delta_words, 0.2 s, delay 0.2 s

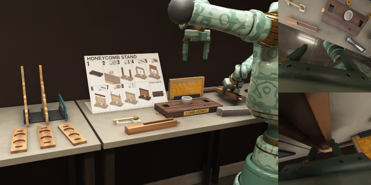R 549 465 1647, -13 77 62, -98 0 -20, 41. L 255 187 1233, -1 100 0, 85 0 53, 110. Base. Camera 509, 1 28 96, 100 -2 0

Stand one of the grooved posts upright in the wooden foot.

R left 83 up 54 near 52 tipnear 22 cw 20 close 14 L left 1 B500500500
